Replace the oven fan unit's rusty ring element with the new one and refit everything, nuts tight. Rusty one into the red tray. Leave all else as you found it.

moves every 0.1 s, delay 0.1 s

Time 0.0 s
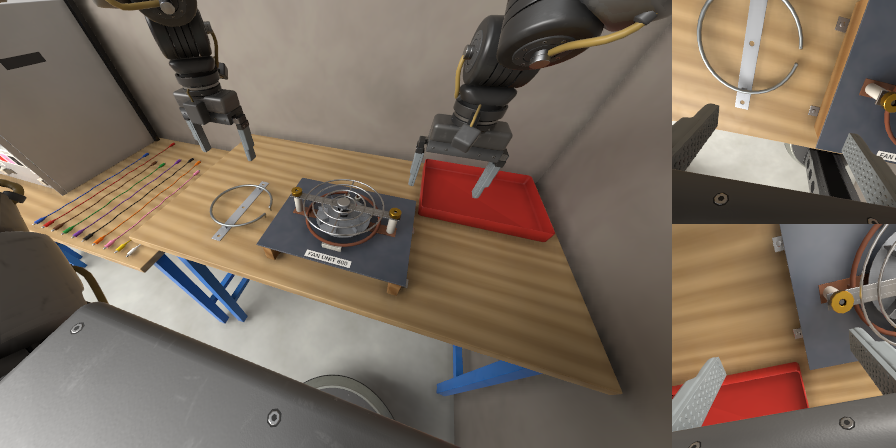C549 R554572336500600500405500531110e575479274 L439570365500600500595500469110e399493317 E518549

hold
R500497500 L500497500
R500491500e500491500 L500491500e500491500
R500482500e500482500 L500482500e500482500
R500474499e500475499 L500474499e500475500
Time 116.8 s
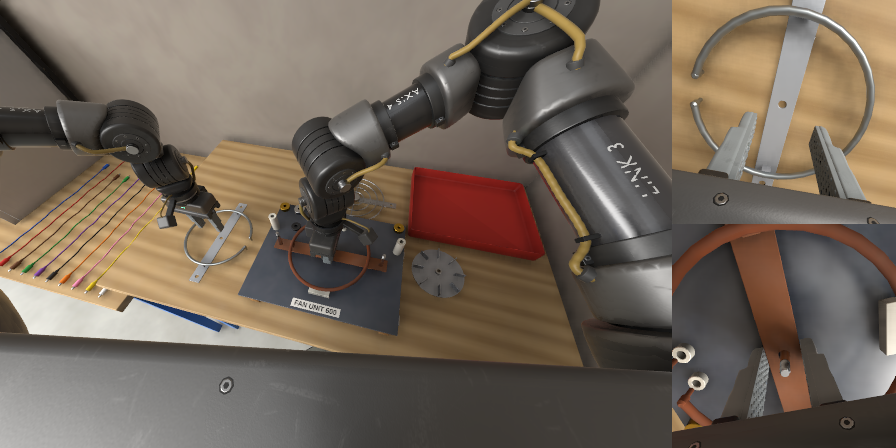C555 R497621312500600500476500403030e549523322 L413630337500600500403500524048e370532305 E503555

R502441501
R506446502e516461485
R518463508e524472489
R531481514e534485495
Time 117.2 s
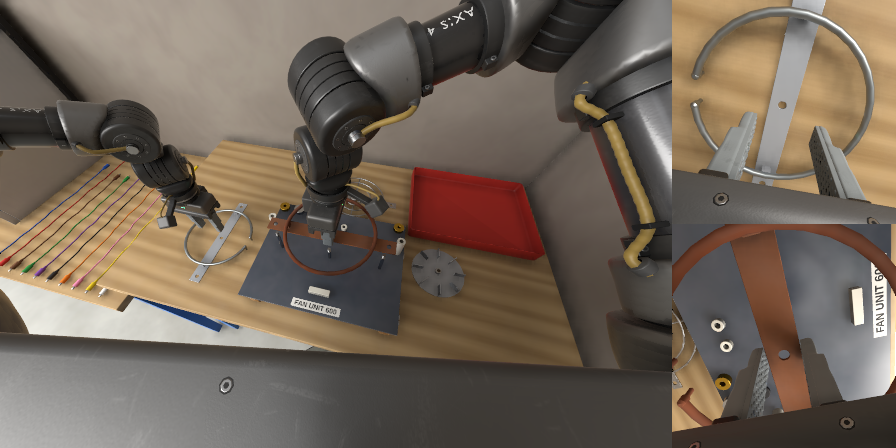C555 R498599313500600500476500403030e555508318 L413630337500600500403500524048e370532306 E503555

R544497521e544499501
R552506524e548505502
R556511525e551509501
R555511525e549509498
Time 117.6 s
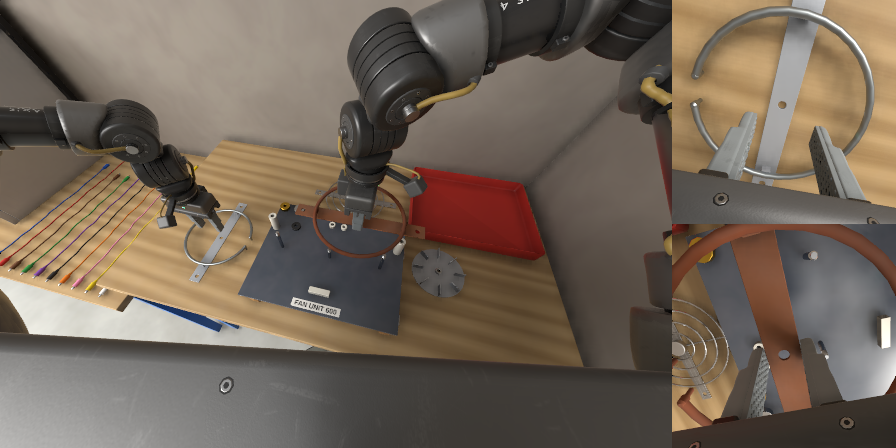C555 R516599321500600500476500403030e570506317 L413630337500600500403500524048e369532305 E503555

R554510525e547509496
R554510525e545510494
R554511525e543510492
R555511525e541510490
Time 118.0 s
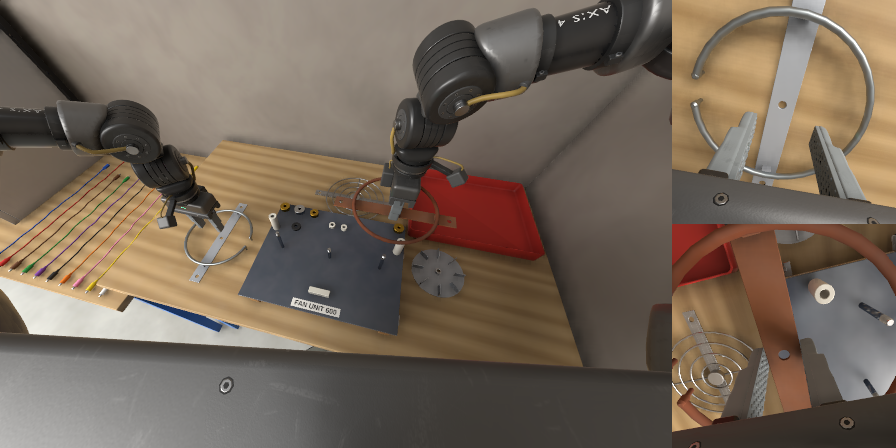C555 R537603331500600500476500403030e590510315 L413630337500600500403500524048e370532306 E503555

R555510525e538510489
R555510525e534511489
R555511525e532510488
R554510525e527510489
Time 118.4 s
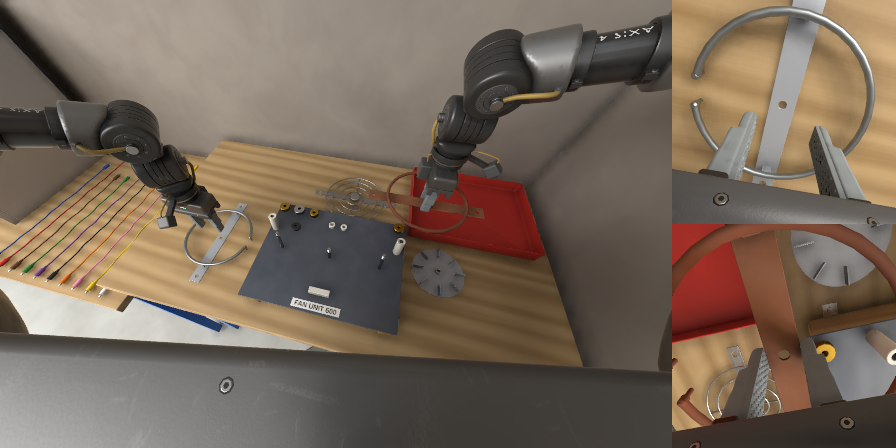C555 R559608341500600500476500403030e605514311 L413630337500600500403500524048e369532305 E503555

R554510525e524510490
R554510525e521510491
R554510525e517510493
R554510526
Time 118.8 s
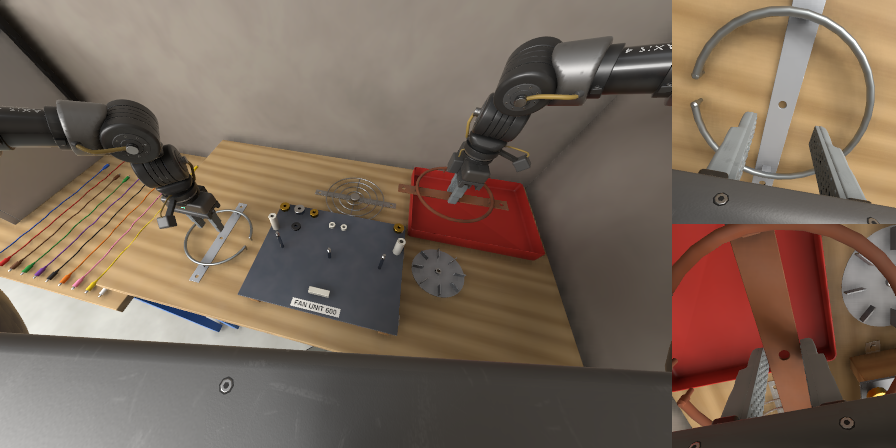C555 R580612351500600500476500403030e615519307 L413630337500600500403500524048e369532305 E503555

R554511526e512518498
R552513525
R542522520
R530530515e503529506
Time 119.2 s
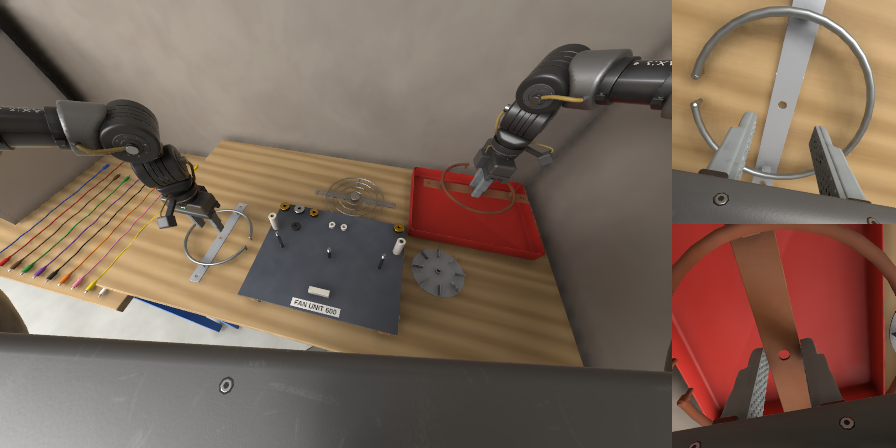C555 R601618361500600500476500403030e620525306 L413630337500600500403500524048e369532305 E503555

R515533508
R505528503
R500516501
R498505500
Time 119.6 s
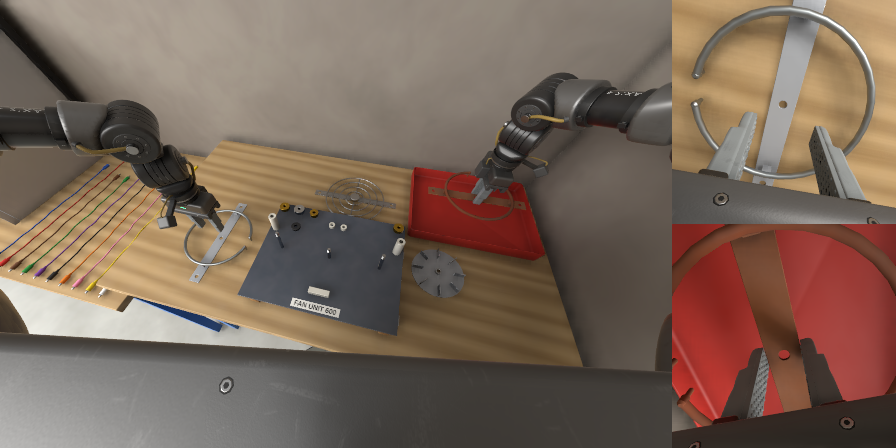C555 R607630363500600500476500403030e621535308 L413630337500600500403500524048e369532305 E503555

hold
hold
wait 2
R500508499
R500518499
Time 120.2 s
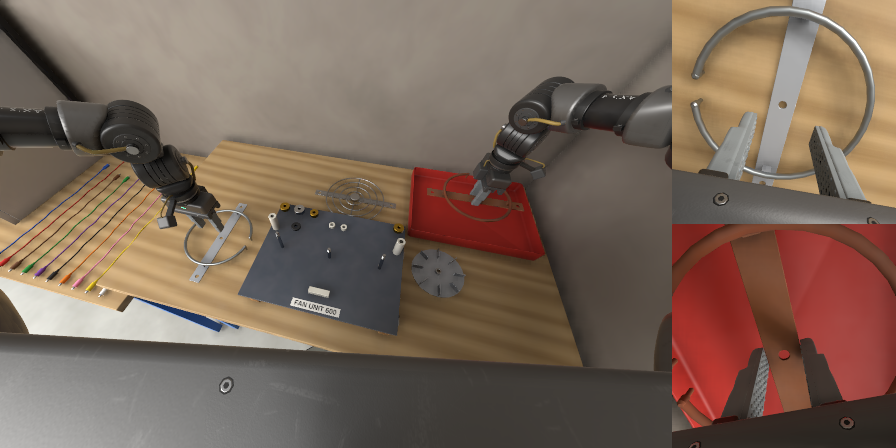C555 R607631364500600500476500403030e621536308 L413630337500600500403500524048e369532305 E503555

R500527499
R500529501
R499524500
R499515500
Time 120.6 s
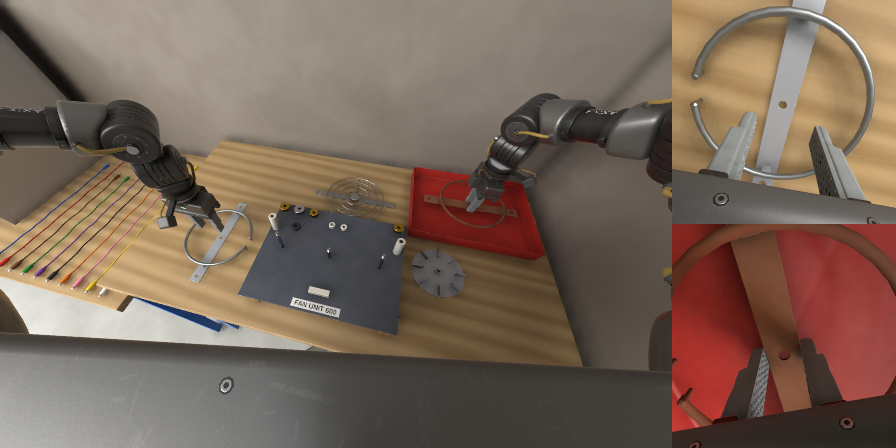C555 R607640363500600500476500403030e620542310 L413630337500600500403500524048e369532305 E503555

hold
R500501500500500500518
hold
hold
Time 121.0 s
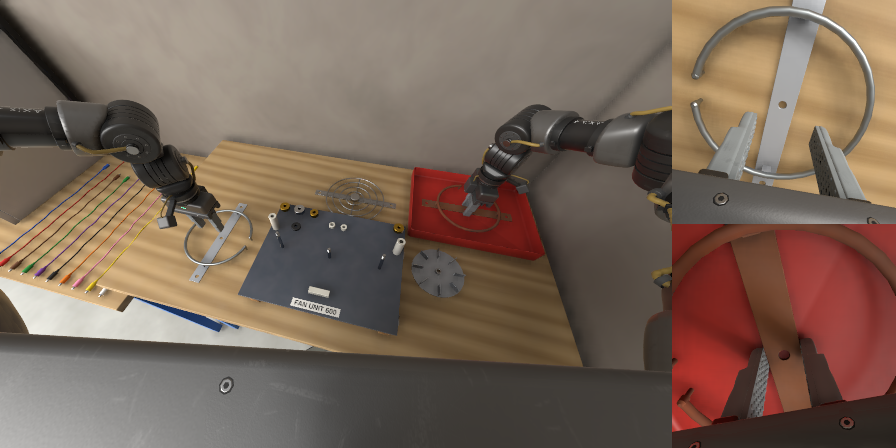C555 R607644364500600500476500403030e619545311 L413630337500600500403500524048e369532306 E503555

hold
hold
hold
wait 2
R500490499 L501510500
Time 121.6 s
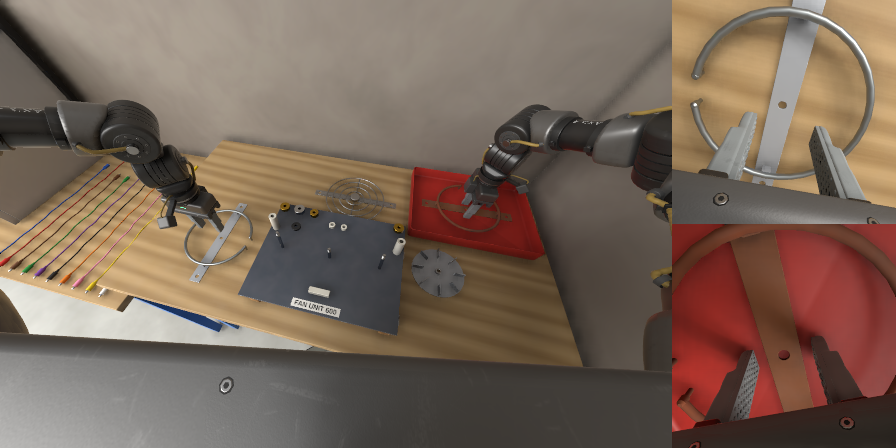C555 R607644364500600500476500403048e619545311 L413630337500600500403500524048e369532306 E503555

R500479499 L501521500500501500500e500518504
R498466498500498500500 L501532500e501528506
R496460494500495500484 L501535501
R488466484500487500500 L500528500
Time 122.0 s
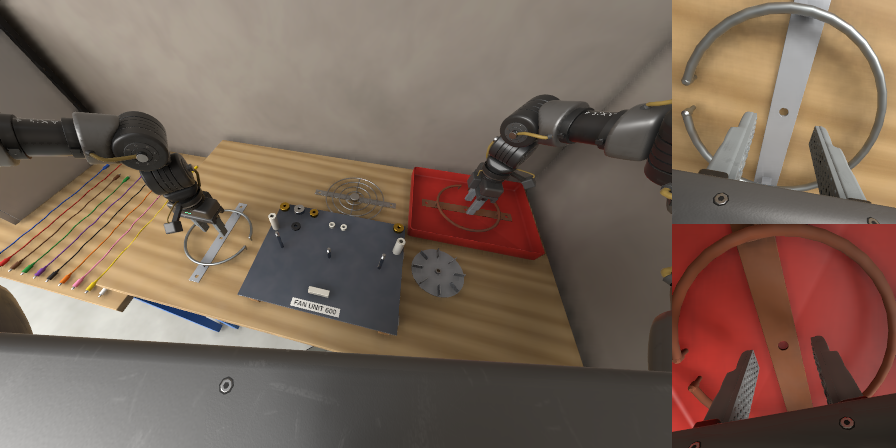C555 R607635363500600500478500403048e621538308 L413639337500600500403500525048e370541308 E503555

R482480473500478500500 L501517500
R475495462500468500500
R471502456500463500500 L501502500500500500460
R468505454499461500500 L500500500500500500460
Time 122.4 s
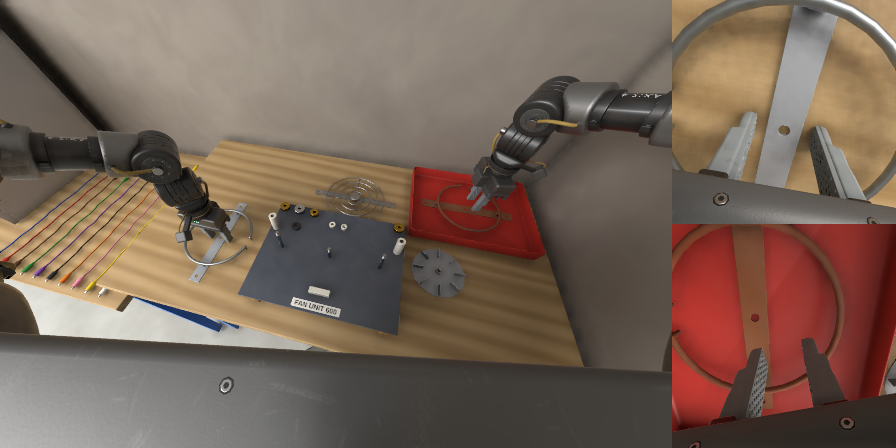C555 R601628354500600501504501400032e626533304 L414645337500600500403500525048e371543309 E503555

R468506454499461500500 L499500500500500500460
R468506453499460500500e503497497 L500500500500500500466
R468506452499460501500e499497500 L500500500
R468506453499461501500e495497504
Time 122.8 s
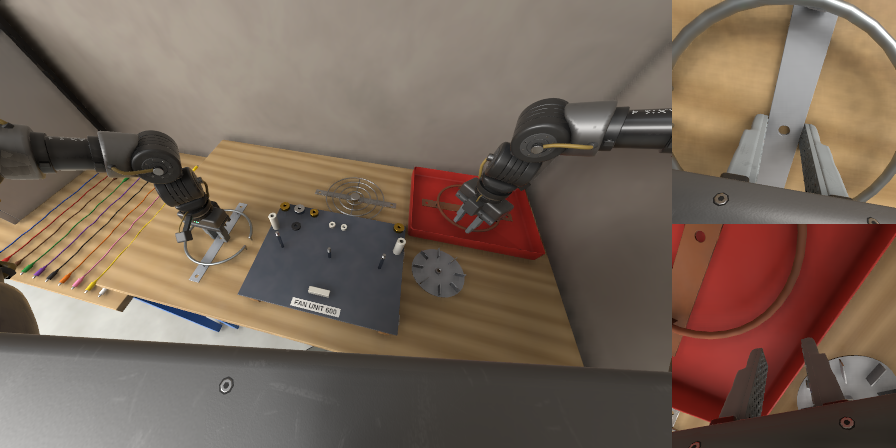C555 R588630336501600500554500416032e629532301 L414645337500600500403500525030e371544309 E503555

R468506454500461501500
R470505457500463500500
R473506461500467500500
R481510472499477500500
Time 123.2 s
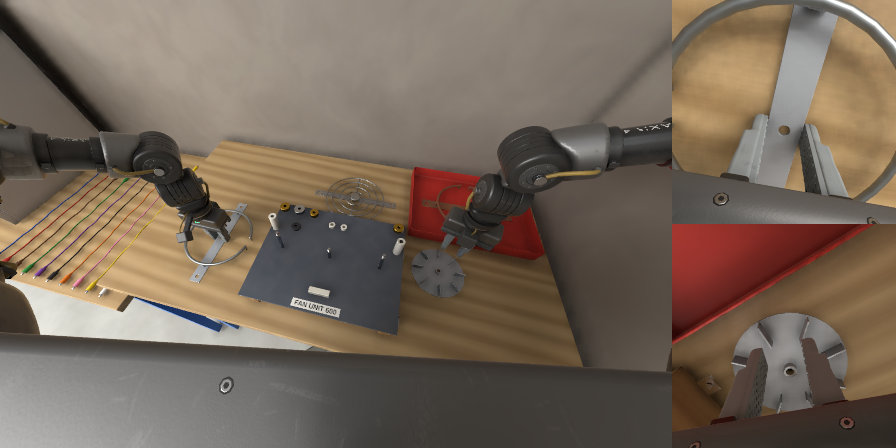C555 R576632318500600501589500455032e626532304 L414646337500600500403500525030e371544309 E503555

R489513483499486500500
R496509494
hold
R500500500
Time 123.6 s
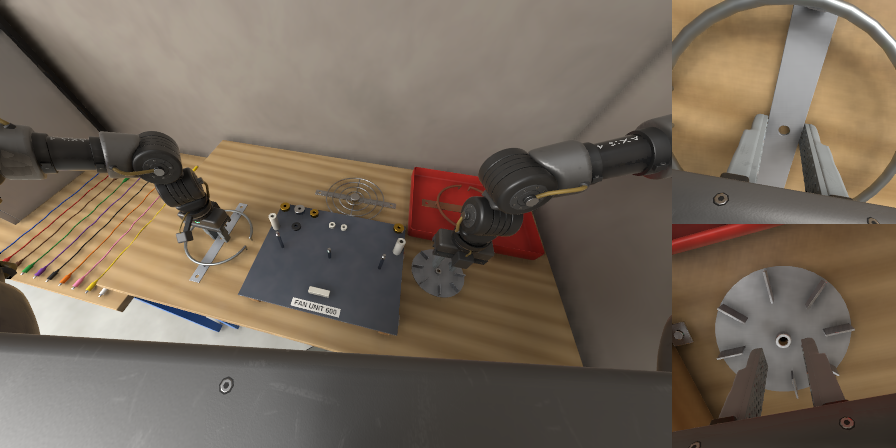C555 R571636310500600500597500477032e622535308 L414645337500600500403500525030e371544309 E503555

hold
hold
L500490500
L500477500
L500461500
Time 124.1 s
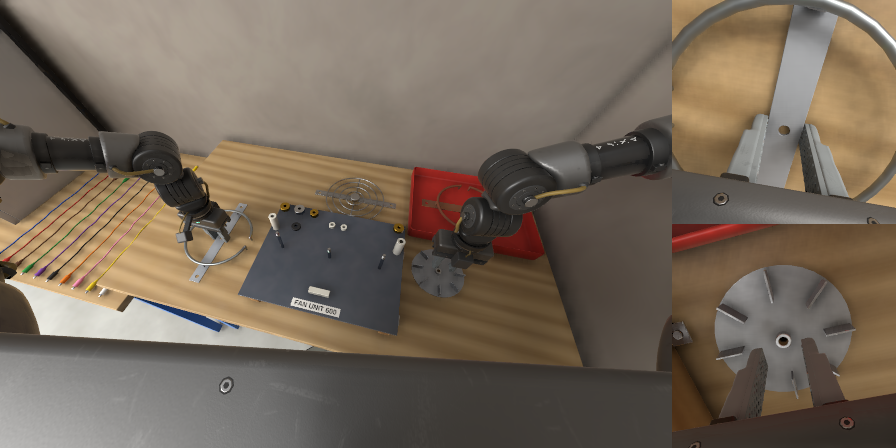C555 R571637310500600500597500476032e622535307 L414643337500600500403500525030e370542308 E503555

R500500499 L500449499
L500443499
L502441499
L507448497500497500500e503466492
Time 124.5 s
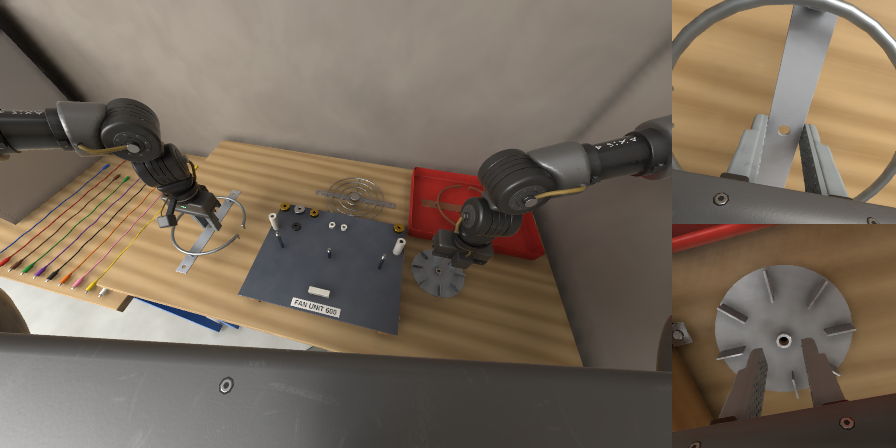C555 R570637310500600500597500476032e622535308 L414627337500600500403500525030e368534305 E503555

L516455496500492500500e511462497
L531470490500483500500e520469507
L545483487500476500500e527480517
L553492484500471500500e533487524
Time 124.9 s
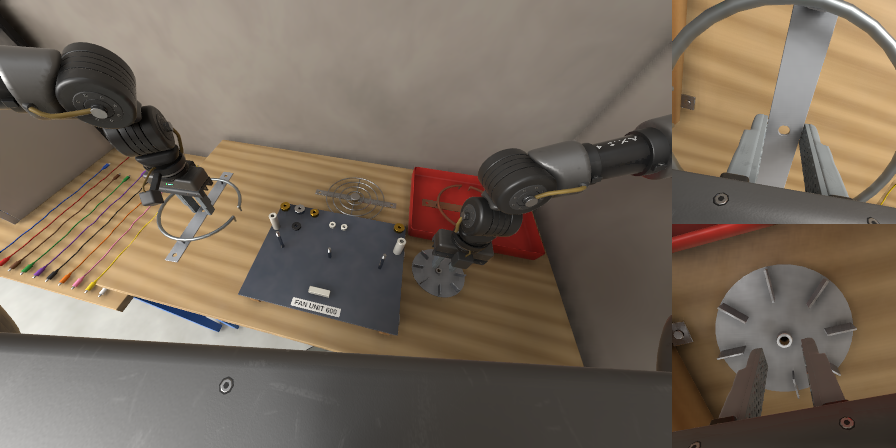C555 R571636310500600500597500476032e622535308 L420609336500600500401500514030e372520304 E503555

L555496483499470500500e538490527
L556497483499470499500e543489526
L557497483500470499500e547492526
L557496483500470500500e549493525
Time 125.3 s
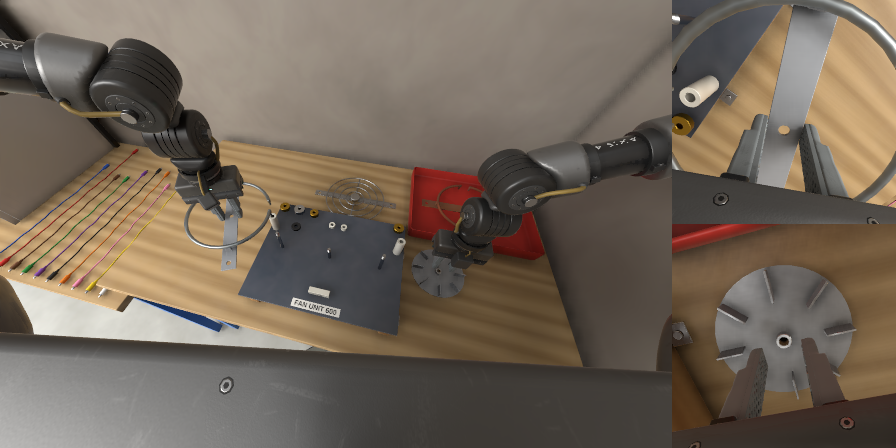C555 R570637310500600500597500476032e622535307 L440608329500600500403500474030e386516313 E503555

L557496483500469500500e553492522
L556496483500469499500e554491518
L556496483500469499500e556492515
L555496482500470499500e556494512
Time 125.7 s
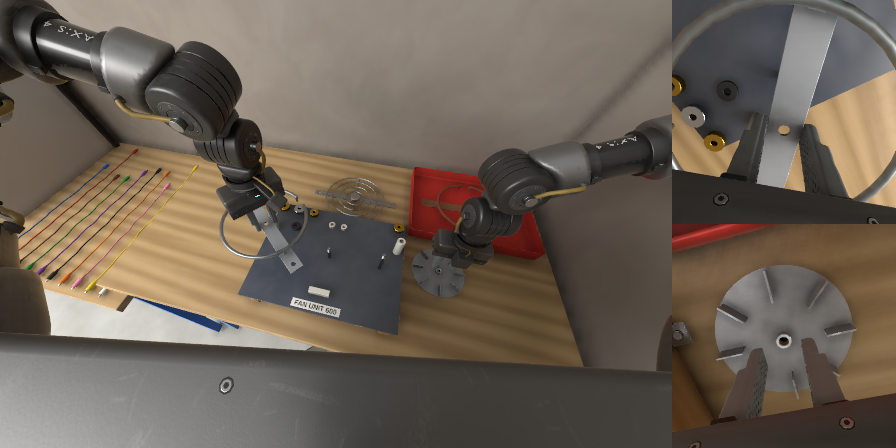C555 R570636310500600500597500476032e622535307 L463606323499600501423500437030e407512322 E503555

L555497482499470500500e558496509
L554497483499470500500e556497505
L551497485500472499500e552499502
L540502488500478499500e541503502
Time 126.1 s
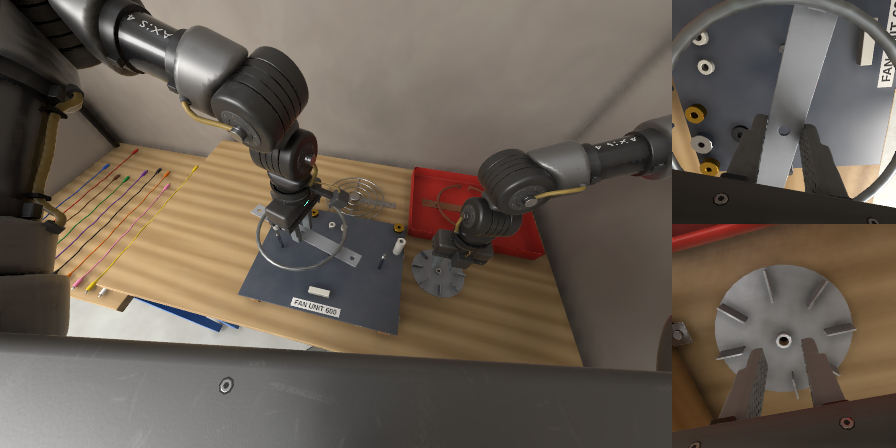C555 R570636310500600500597500476032e622535308 L484605316499600500454500411030e430511326 E503555

L526507492500486499500e528507502
L512510496500493500500e515509503
L503509499e506508503
L500508500500499500500e502506503
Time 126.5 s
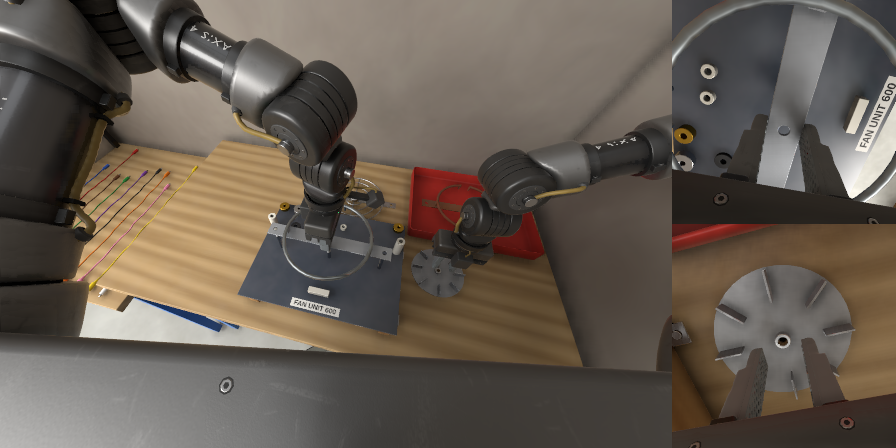C555 R570636310500600500597500476032e622535308 L496607313500600500475500403030e442513327 E503555

L499507500e501505502
L500504500e501503501
Le500501500
hold
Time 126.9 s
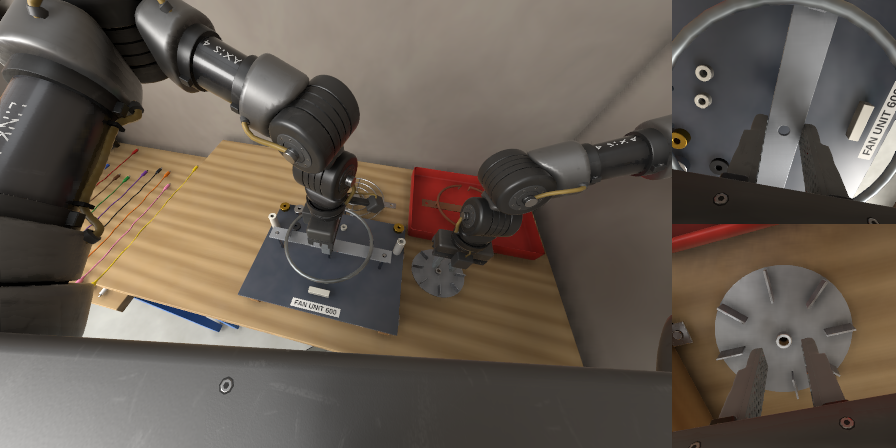C555 R570637310500600500597500476032e622535308 L496611313500600500476500403030e443515328 E503555

hold
hold
L500501499
L500503499
L500505500
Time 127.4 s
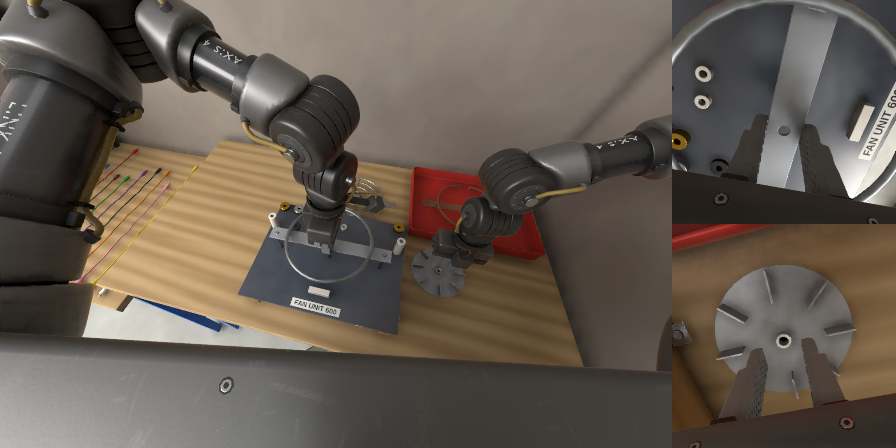C555 R570636310500600500597500476032e622535307 L496611313500600500476500403030e443515328 E503555

L499505500
L499505500
L500505499
L500505500
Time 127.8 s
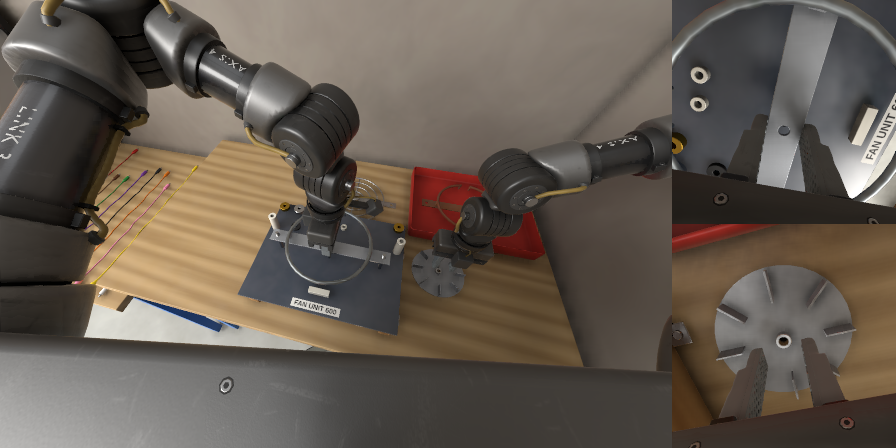C555 R570636310500600500597500476032e622535307 L496613312500600500476500403030e444517328 E503555

L500506500
L500506500
L500506499
L500505499
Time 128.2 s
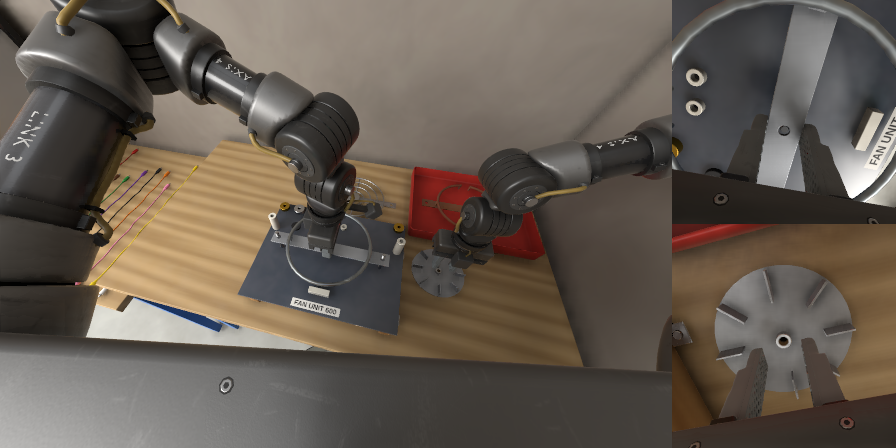C555 R570636310500600500597500476032e622535307 L496616313500600500476500403030e444519329 E503555

L500505500
L500505500
L500505500
L500505499
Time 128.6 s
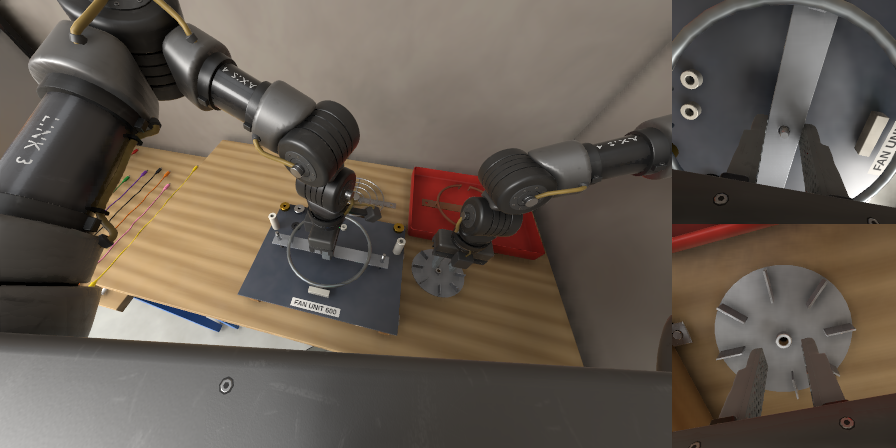C555 R570636310500600500597500476032e622535307 L496618313500600500476500403030e445521330 E503555

L500505499
L500506500
L500505500
L500505500
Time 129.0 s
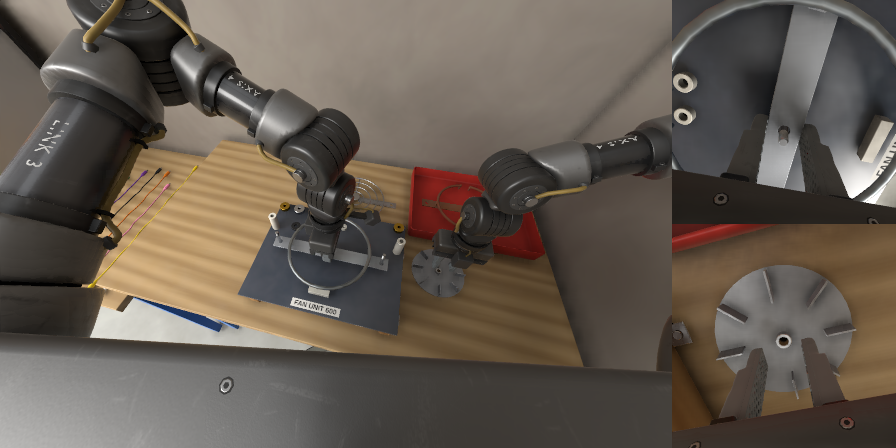C555 R570636310500600500597500476032e622535307 L496621312500600500476500403030e445523330 E503555

L500505500
L500506500
L500506500
L500505500
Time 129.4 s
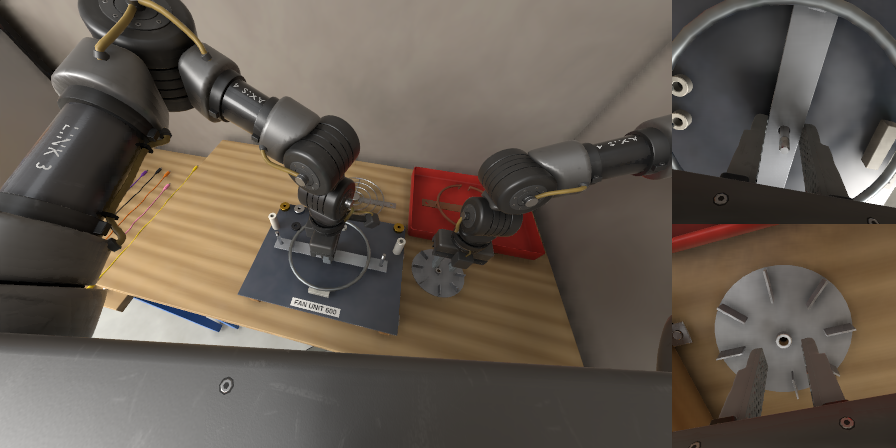C555 R570636310500600500597500476032e622535307 L496623313500600500476500403030e446526331 E503555

L500505499
L500505499
L500505499
L500502500
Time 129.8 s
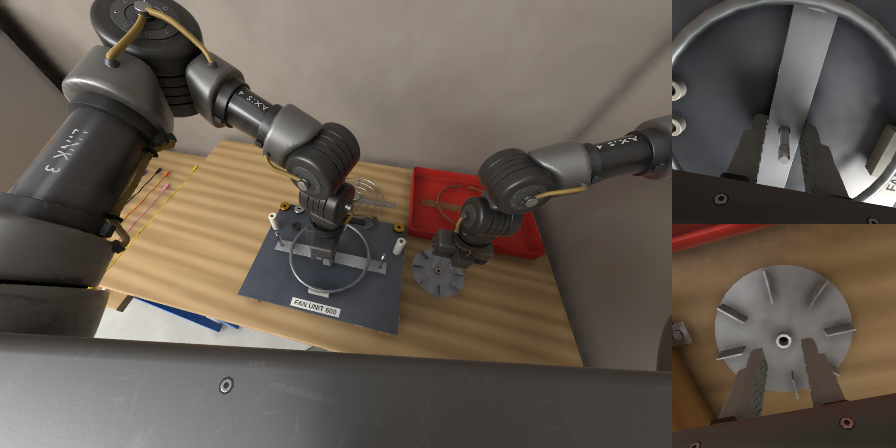C555 R570636310500600500597500476032e622535307 L496626312500600500476500403030e447528331 E503555

L500501500500500500518
hold
hold
hold
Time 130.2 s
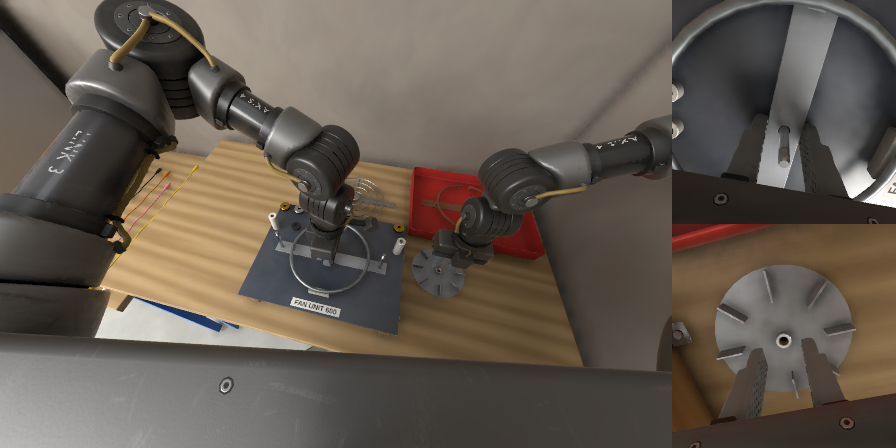C555 R570636310500600500597500476032e622535308 L496626313500600500476500403035e446528332 E503555

hold
hold
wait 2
L499490500e498489498
L499478500e496478495
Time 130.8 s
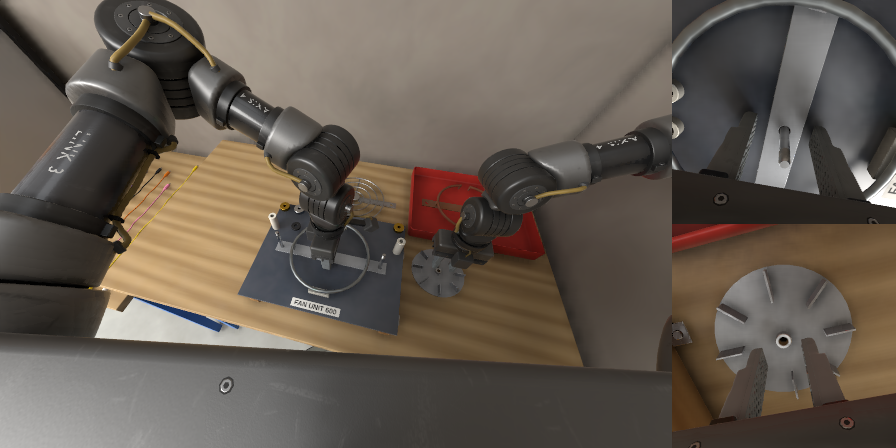C555 R570636310500600500597500476032e622535308 L496626312500600500476500403048e446528332 E503555

L499463501
L498458504500500500490
L495465516
L490481529
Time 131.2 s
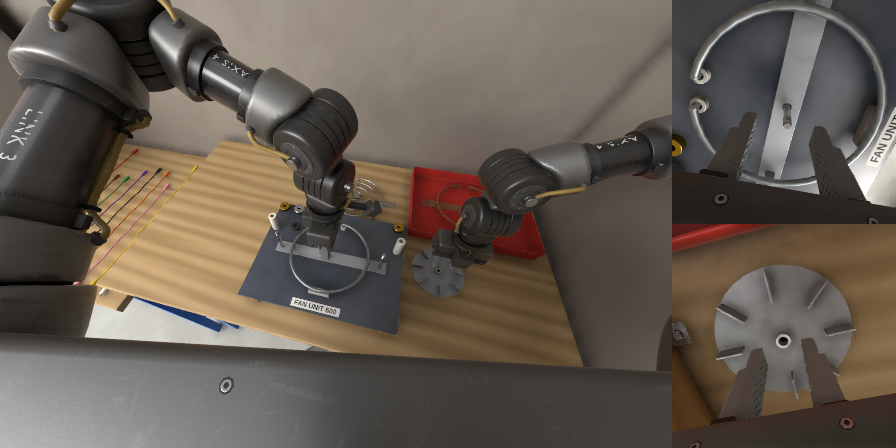C555 R570636310500600500597500476032e622535308 L496612314500600500476500403044e444518329 E503555

L486498543
L483509550
L482514553e483511504
L482514551e488509503
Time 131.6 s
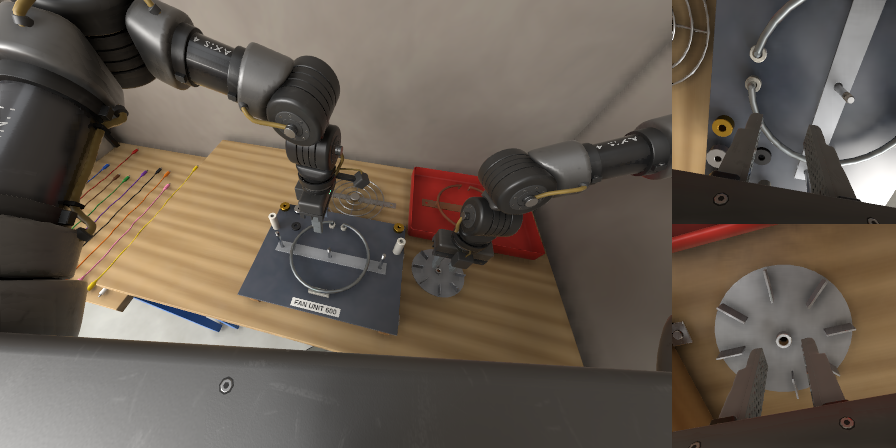C555 R570636310500600500597500476032e622535307 L490612330500600499476499403038e436517329 E503555

L485511542501499500500
L490508529
L495505516
hold
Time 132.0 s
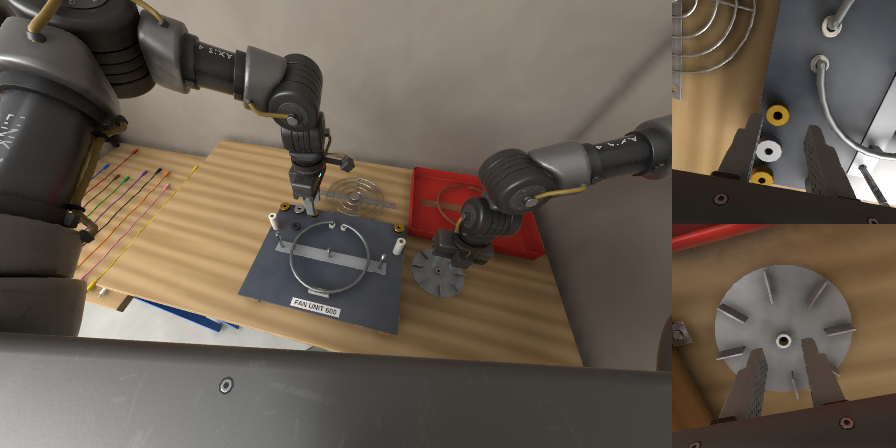C555 R570636310500600500597500476032e622535307 L485616346500600499477499403038e432521330 E503555

hold
hold
hold
hold
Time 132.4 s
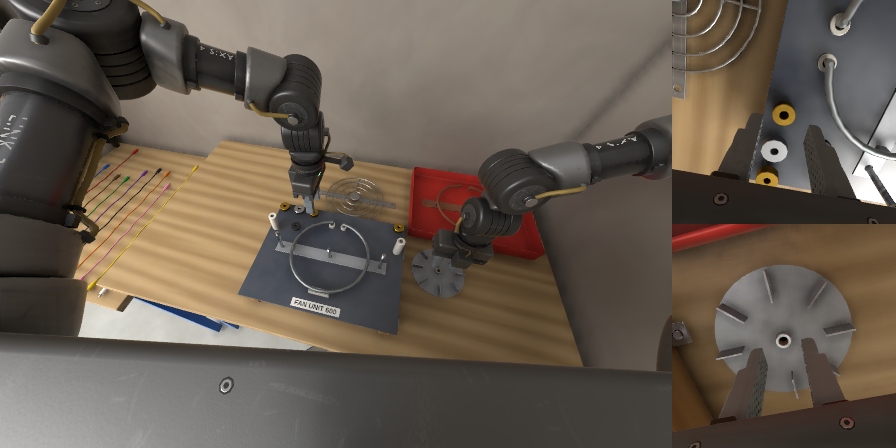C555 R570636310500600500597500476032e622535308 L485616346500600500477500403038e432521330 E503555

L500506500
L500513500
L500519499
L500520500
L500517500
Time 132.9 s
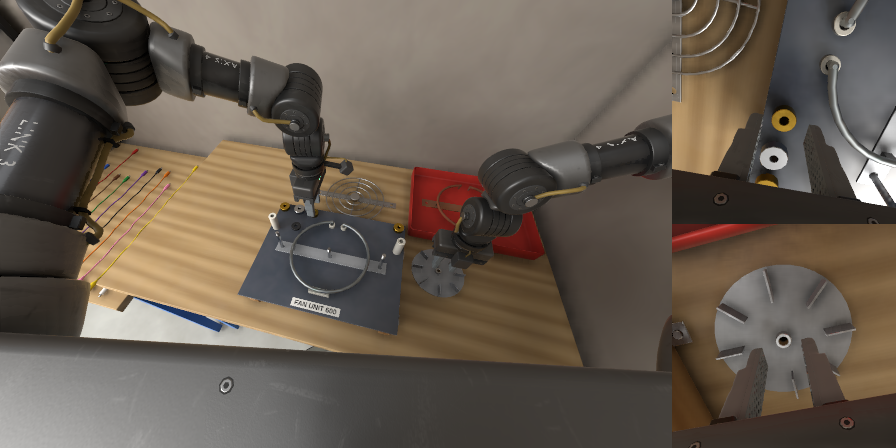C555 R570636310500600500597500476032e622535308 L485620346500600500477500403038e432524331 E503555

L500512500
hold
L500501499500500499480
L500500499
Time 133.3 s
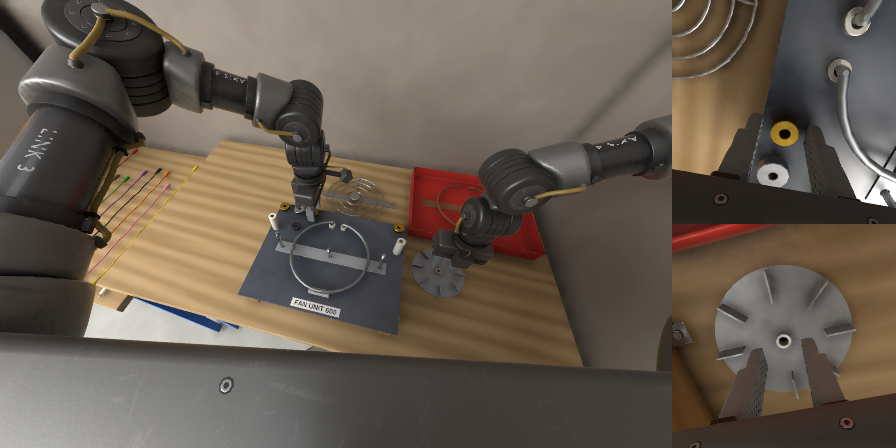C555 R570636310500600500597500476032e622535307 L485626346500600500477500403038e433528332 E503555

L500500499500500500500
L500500500
hold
hold
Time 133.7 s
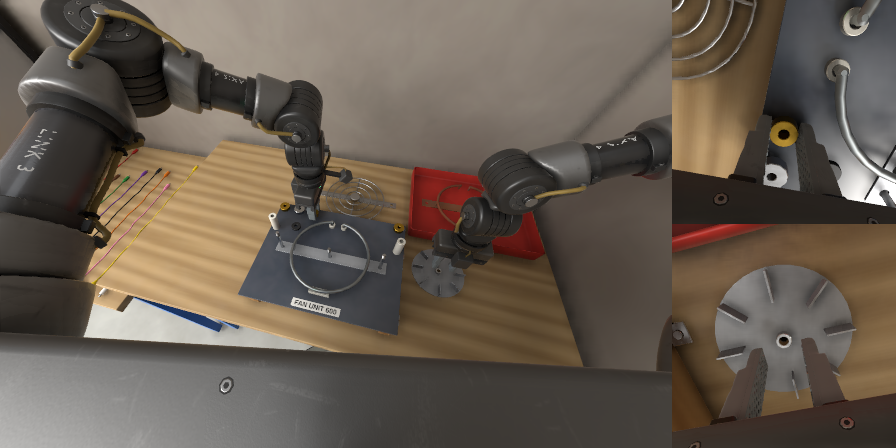C555 R570636310500600500597500476032e622535308 L485626346500600500477500403023e433528332 E503555

L500500500500500500494
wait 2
L500490499
L500479498
L501468495
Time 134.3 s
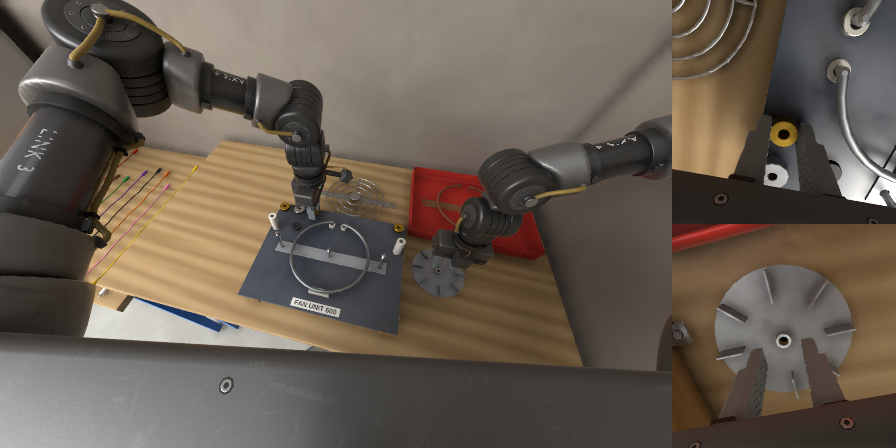C555 R570636310500600500597500476032e622535307 L485625346500600500477500403023e432527332 E503555

L504465488e499473492
L509472474e503477493
L513483460e508485495
L516493451e513493498
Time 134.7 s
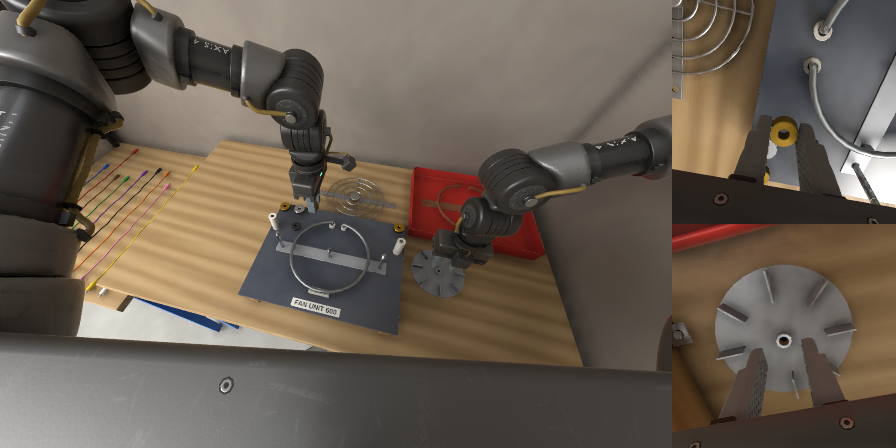C555 R570636310500600500597500476032e622535308 L487613341500600500477500403023e432518329 E503555

L517497449e518495498
L517499451e520497499
L515501455e523498498
L511505468
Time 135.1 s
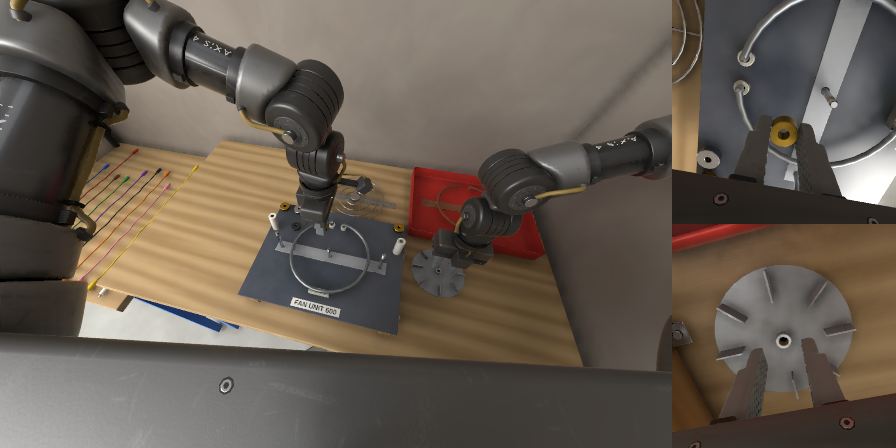C555 R570636310500600500597500476032e622535308 L493611322500600501477501403023e438516328 E503555

L507511480
L503512492
L500510497
L499505500
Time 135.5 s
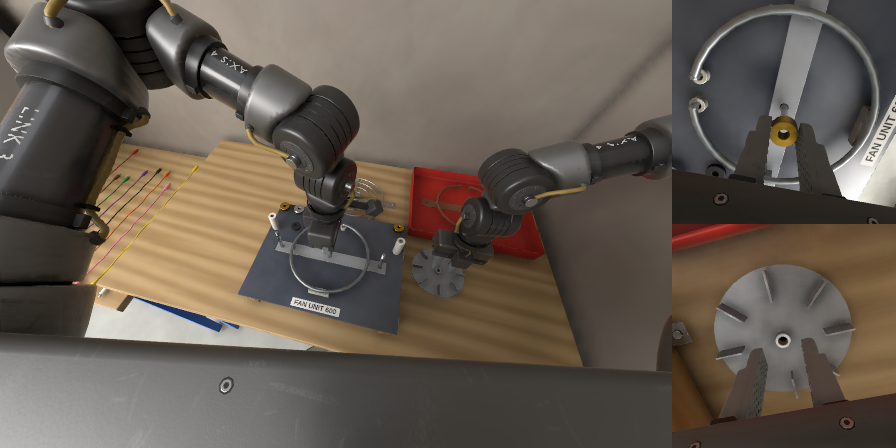C555 R570636310500600500597500476032e622535308 L496614312500600500477500403023e444518329 E503555

hold
L500500500
hold
hold
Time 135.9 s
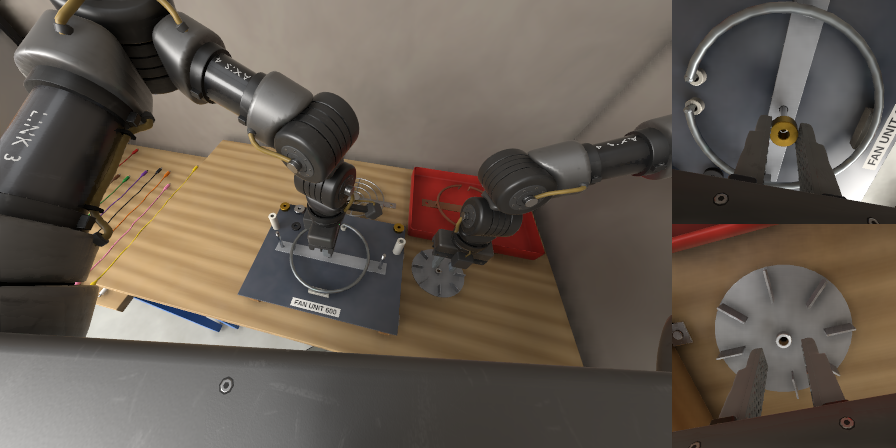C555 R570636310500600500597500476032e622535308 L496615312500600500477500403023e444519329 E503555

L500508500
L500515500
L500520500
L500520500
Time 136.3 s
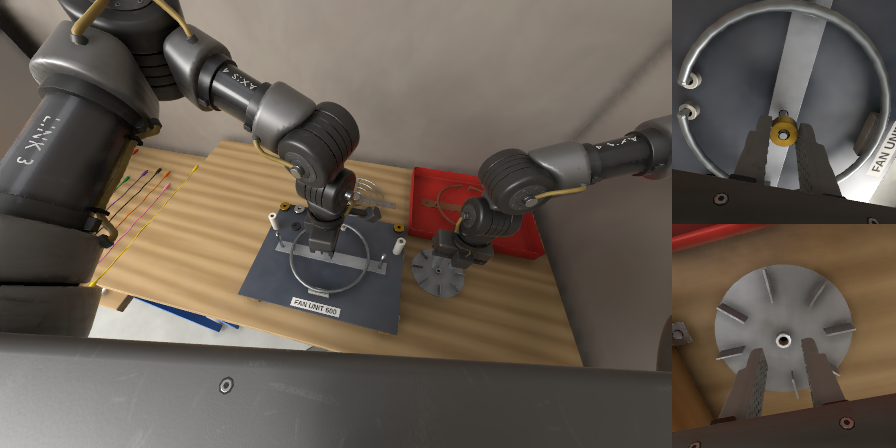C555 R570636310500600500597500476032e622535308 L496619312500600500477500403023e445521330 E503555

L500516500
L500510500
L500504500
L500502499500500500515
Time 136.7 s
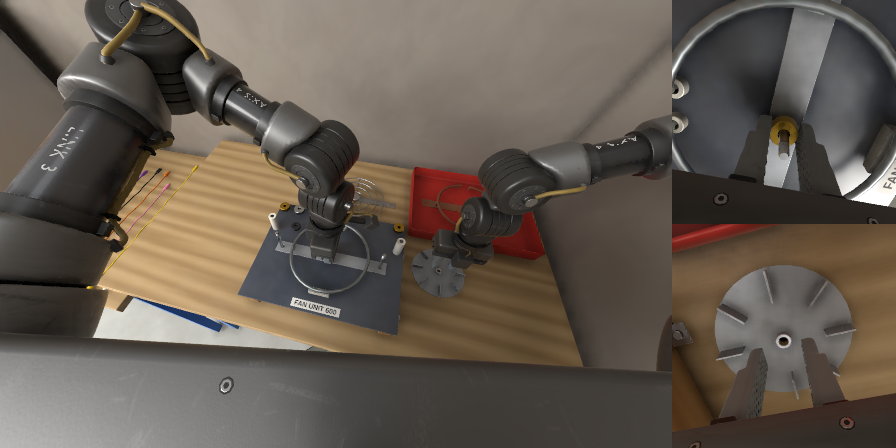C555 R570636310500600500597500476032e622535307 L496625312500600500477500403023e446527331 E503555

hold
hold
hold
hold
